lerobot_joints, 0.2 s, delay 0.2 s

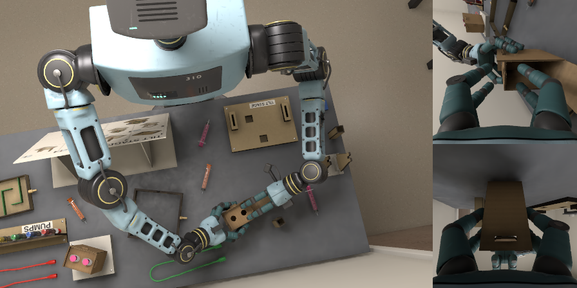R joints 66 -1 -128 42 1 52 -33, 416 112 856, -33 79 -51, -92 -38 0, 57, tips 19 -36 131, 19 37 131, -19 37 131, -19 -36 131. L joints -17 28 -1 105 87 -61 -79, 400 156 906, 33 -82 -47, -19 43 -88, 40, tips 18 28 131, 19 -28 131, -19 -28 131, -19 29 131. Torso joints 814. Base. Camera 446 44 2101, -21 3 -98, 13 99 0
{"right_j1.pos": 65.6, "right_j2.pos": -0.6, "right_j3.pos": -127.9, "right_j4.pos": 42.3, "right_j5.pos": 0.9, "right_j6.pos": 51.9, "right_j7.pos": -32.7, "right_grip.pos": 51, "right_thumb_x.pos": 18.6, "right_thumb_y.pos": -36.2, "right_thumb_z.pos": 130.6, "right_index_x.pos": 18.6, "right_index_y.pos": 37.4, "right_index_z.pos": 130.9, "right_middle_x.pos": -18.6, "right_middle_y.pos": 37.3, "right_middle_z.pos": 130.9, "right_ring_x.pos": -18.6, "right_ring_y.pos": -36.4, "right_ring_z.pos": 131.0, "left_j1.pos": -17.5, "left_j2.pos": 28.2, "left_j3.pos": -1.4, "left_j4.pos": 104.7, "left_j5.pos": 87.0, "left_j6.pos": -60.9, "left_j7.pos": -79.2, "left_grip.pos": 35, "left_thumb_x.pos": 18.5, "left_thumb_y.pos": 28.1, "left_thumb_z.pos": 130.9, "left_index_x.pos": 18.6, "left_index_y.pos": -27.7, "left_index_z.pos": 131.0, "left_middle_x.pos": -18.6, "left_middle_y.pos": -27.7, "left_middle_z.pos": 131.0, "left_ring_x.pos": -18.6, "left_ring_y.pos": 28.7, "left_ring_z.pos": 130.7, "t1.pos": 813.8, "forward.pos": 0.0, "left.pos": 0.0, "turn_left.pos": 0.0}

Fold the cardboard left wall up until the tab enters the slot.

{"right_j1.pos": 65.6, "right_j2.pos": -0.6, "right_j3.pos": -127.9, "right_j4.pos": 42.4, "right_j5.pos": 0.9, "right_j6.pos": 51.9, "right_j7.pos": -32.7, "right_grip.pos": 38, "right_thumb_x.pos": 18.6, "right_thumb_y.pos": -26.0, "right_thumb_z.pos": 129.1, "right_index_x.pos": 18.6, "right_index_y.pos": 20.3, "right_index_z.pos": 128.2, "right_middle_x.pos": -18.6, "right_middle_y.pos": 21.3, "right_middle_z.pos": 128.2, "right_ring_x.pos": -18.6, "right_ring_y.pos": -19.1, "right_ring_z.pos": 128.1, "left_j1.pos": -34.3, "left_j2.pos": 24.9, "left_j3.pos": 9.9, "left_j4.pos": 116.7, "left_j5.pos": 84.5, "left_j6.pos": -50.0, "left_j7.pos": -73.1, "left_grip.pos": 36, "left_thumb_x.pos": 18.5, "left_thumb_y.pos": 28.5, "left_thumb_z.pos": 130.9, "left_index_x.pos": 18.6, "left_index_y.pos": -28.3, "left_index_z.pos": 131.4, "left_middle_x.pos": -18.6, "left_middle_y.pos": -27.9, "left_middle_z.pos": 131.1, "left_ring_x.pos": -18.6, "left_ring_y.pos": 28.3, "left_ring_z.pos": 130.6, "t1.pos": 813.8, "forward.pos": -0.2, "left.pos": 0.0, "turn_left.pos": 0.0}
